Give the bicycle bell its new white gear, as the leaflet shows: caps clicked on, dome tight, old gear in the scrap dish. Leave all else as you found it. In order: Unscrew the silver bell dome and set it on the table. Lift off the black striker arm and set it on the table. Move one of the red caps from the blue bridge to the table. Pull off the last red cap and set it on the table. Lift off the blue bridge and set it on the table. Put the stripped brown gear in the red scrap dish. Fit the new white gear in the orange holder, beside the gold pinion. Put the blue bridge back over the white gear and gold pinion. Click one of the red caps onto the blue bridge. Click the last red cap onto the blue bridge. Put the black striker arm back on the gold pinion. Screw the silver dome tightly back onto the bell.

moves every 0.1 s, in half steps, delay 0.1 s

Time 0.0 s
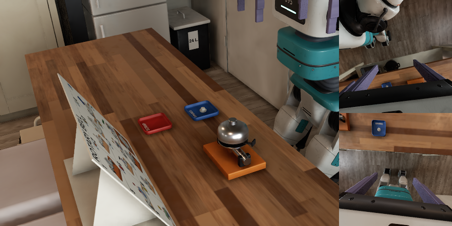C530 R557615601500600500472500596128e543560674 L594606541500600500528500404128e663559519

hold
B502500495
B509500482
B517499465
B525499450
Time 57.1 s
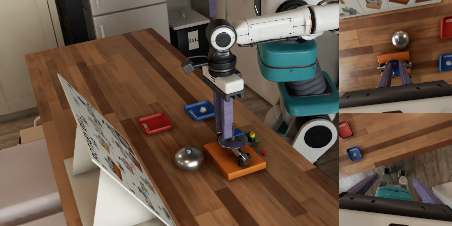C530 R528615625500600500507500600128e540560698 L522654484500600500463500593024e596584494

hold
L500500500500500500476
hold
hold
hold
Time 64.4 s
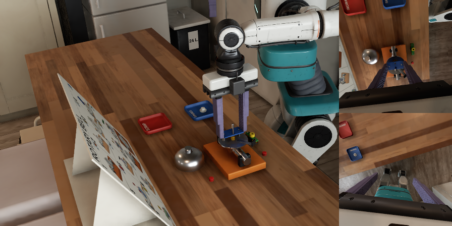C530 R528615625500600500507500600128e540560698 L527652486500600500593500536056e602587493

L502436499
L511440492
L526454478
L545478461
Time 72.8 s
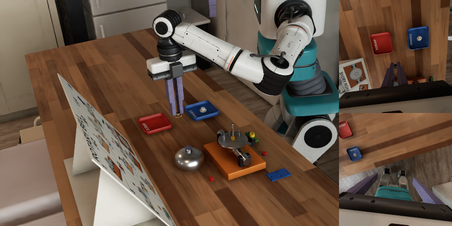C530 R528615625500600500507500600128e540560698 L488657524501600500593499536011e551619497

L432530559e447492533
L440534553e450494533
L458532537e468508524
L476524521e487512512
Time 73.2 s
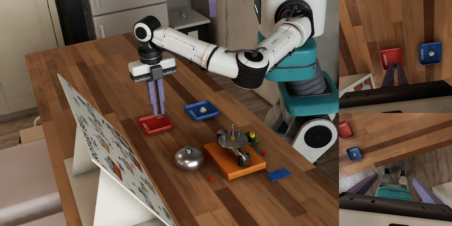C530 R528615625500600500507500600128e540560698 L475664535501600500593499536011e540618505

L490514507
L497508502
hold
hold
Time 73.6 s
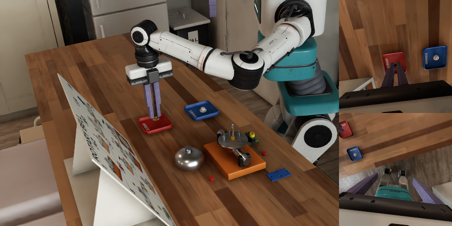C530 R528615625500600500507500600128e540560698 L473666536500600500593500536011e539619505

L502514499
L502526499
L500526500
L500518500500500500512
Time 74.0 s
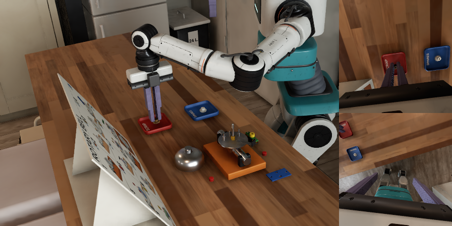C530 R528615625500600500507500600128e540560698 L474670536500600500593500536011e540621505

L500510500
hold
hold
hold
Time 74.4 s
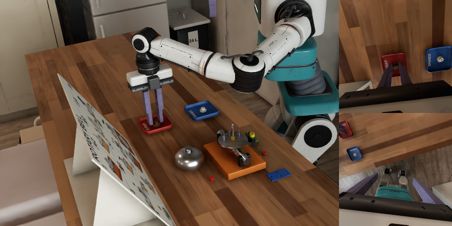C530 R528615625500600500507500600128e540560698 L474672536500600500593500536023e540621505

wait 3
L500484500
L504470502
L526462511
L551464521
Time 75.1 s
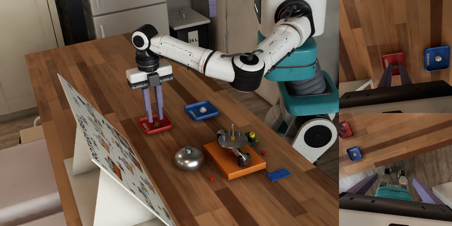C530 R528615625500600500507500600128e540560698 L475667536500600500593500536023e540619504

L577474532
L593486540
L600496542
L599500541
